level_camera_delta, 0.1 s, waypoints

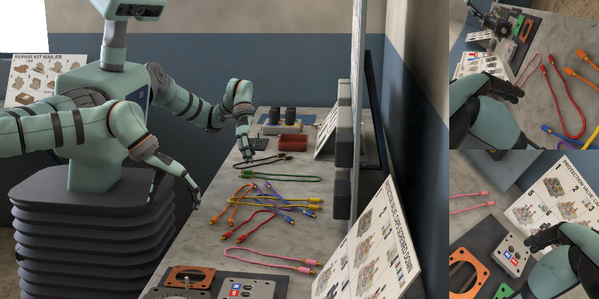R -114 455 1183, 0 100 0, 98 0 -19, 81, tips 13 -10 103, 18 89 104, 3 90 105. L 66 502 1662, 33 94 -12, 18 7 98, 81, tips 13 10 104, 18 -88 105, 3 -89 105. Base. Camera 659, 0 28 96, 100 2 0

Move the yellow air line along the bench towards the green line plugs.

R500500500500500500500 L499510500499500500491t500491501i500509501m500509500 B500500500
